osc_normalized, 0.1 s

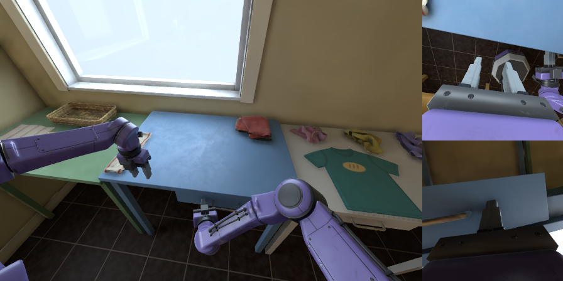R 482 101 748, 85 25 -46, -28 96 0, 0. L 464 340 944, 0 1 -100, 1 -100 -1, 45. Base. Head 9 41. Camera 129 13 1451, 74 11 -66, 15 -99 0

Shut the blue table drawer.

[0.021, 0.000, 0.000, 0.000, 0.000, 0.000, 1.00, 0.000, 0.000, 0.000, 0.000, 0.000, 0.000, 0.05, 0.000, 0.000, 0.000, 0.000, 0.000]
